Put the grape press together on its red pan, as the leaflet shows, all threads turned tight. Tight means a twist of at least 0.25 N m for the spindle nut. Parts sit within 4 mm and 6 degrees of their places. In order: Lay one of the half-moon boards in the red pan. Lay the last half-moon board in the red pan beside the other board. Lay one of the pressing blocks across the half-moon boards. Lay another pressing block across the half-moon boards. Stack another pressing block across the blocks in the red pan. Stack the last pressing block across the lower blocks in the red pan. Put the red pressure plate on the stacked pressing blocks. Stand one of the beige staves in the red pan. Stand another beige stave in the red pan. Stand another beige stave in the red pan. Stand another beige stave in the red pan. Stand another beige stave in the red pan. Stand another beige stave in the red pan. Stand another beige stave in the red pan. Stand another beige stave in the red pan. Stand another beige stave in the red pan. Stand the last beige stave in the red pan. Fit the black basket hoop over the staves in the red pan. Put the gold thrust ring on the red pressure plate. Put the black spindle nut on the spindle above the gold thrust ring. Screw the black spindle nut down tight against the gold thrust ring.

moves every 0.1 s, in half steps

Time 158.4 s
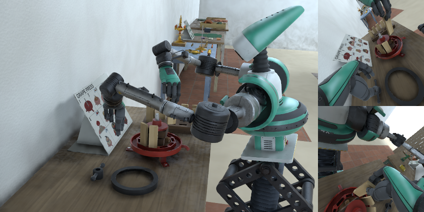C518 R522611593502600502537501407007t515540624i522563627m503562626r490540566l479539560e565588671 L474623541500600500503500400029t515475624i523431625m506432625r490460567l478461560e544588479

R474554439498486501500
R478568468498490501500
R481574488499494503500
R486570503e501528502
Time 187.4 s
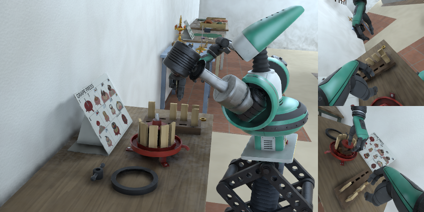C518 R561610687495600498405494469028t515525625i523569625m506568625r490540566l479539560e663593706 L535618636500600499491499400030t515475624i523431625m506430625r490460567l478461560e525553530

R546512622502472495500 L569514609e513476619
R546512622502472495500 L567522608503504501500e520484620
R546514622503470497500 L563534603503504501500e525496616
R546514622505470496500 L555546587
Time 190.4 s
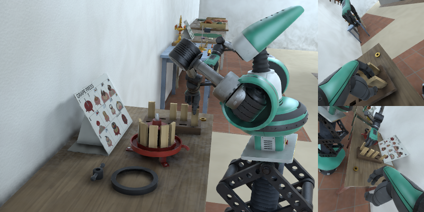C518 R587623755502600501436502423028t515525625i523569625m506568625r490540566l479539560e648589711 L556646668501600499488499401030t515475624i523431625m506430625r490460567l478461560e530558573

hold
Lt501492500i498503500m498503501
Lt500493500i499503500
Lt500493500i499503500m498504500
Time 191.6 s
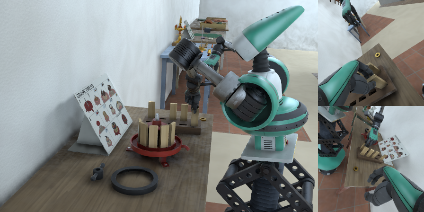C518 R587623755501600501436502423028t515525625i523569625m506568625r490540566l479539560e648589711 L556646668501600499488499401008t516460625i522437626m503438626r490460567l478461560e530558573

Lt499488496
L500498500t499489496
L500474500
L499450498500498500500
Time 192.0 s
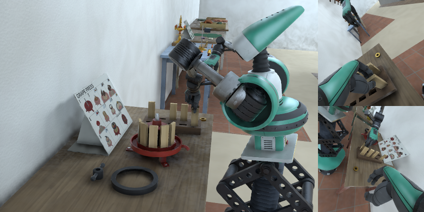C518 R587623755502600501436502423028t515525625i523569625m506568625r490540566l479539560e648589711 L556644668501600499488499401008t515459624i521436627m503437626r490460567l478461560e530558572

L493446492500496500500
L481460483500490500500
L461470467500480500500
L440476452500470500500e490478444
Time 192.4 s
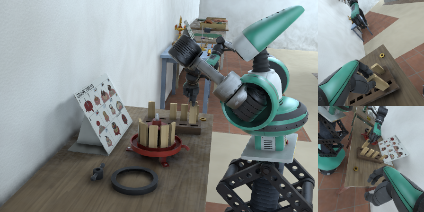C518 R587623755501600501436501423028t515525625i523569625m506568625r490540566l479539560e648589711 L551635665500600500496500400008t515459624i521436627m503437626r490460567l478461560e530553566

L423478439500462500500e477492425
L411480430500456500500
L407480425500452500500
L406482423498452501500
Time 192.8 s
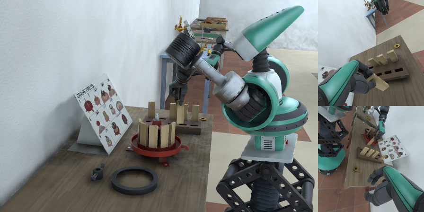C518 R587623755502600501436502423028t515525625i523569625m506568625r490540566l479539560e648589711 L533631651501600501527500404008t515459624i521436627m503437626r490460567l478461560e527550549

L406484423498452501500e508480435
L405486426498452501500e507488438
L405486426498452501500e496508436
L407490425497452499500e485526435
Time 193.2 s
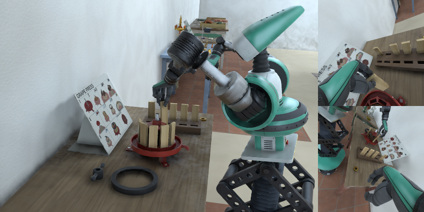C518 R588623755501600501436501423028t515525625i523569625m506568625r490540566l479539560e648589711 L513628635500600500559500419007t515459624i521436627m503437626r490460567l478461560e527548535

L411492426500454500500e487528441
L417496430498458501500e488530449
L428504435498462501500e489532457
L441510443498466501500e493526469
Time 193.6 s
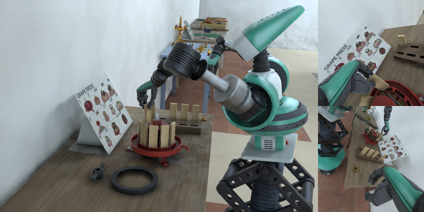C518 R587623755501600501436502423028t515525625i523569625m506568625r490540566l479539560e648589711 L496627620501600501581500441007t515459624i521436627m503437626r490460567l478461560e525555523

L461520457498474501500e492526477
L481526471498484501500e489530481
L493518486
hold
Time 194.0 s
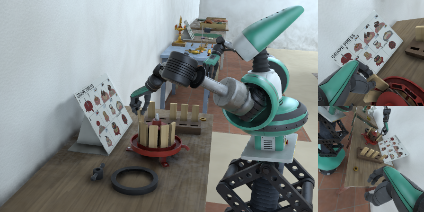C518 R587623755502600501436502423028t515525625i523569625m506568625r490540566l479539560e648589711 L491631614501600500588500452007t515459624i521436627m503437626r490460567l478461560e523560519

hold
hold
hold
L501500497
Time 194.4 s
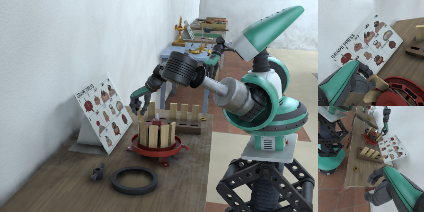C518 R587623755502600501436502423028t515525625i523569625m506568625r490540566l479539560e648589711 L490631614500600500588500452007t515459624i521436627m503437626r490460567l478461560e523560519

L505502496504502505500
L508504493505506509500
L510506492505506509500
L511506494507508508500
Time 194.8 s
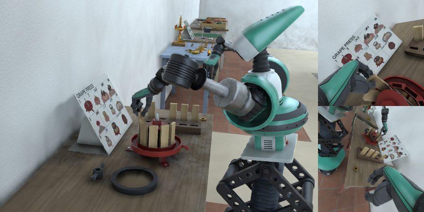C518 R587623755501600501436502423028t515525625i523569625m506568625r490540566l479539560e648589711 L492632612495600504586506449007t515459624i521436627m503437626r490460567l478461560e523561516

L511506494508508510500e501518474
L507506495e498520482
L501506497e495520491
L500508500
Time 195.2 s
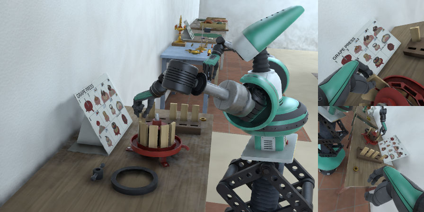C518 R587623755502600501436502423028t515525625i523569625m506568625r490540566l479539560e648589711 L493634612492599506584511447007t515459624i521436627m503437626r490460567l478461560e523565513

L500510500
L500510500
L500510500
L500510500
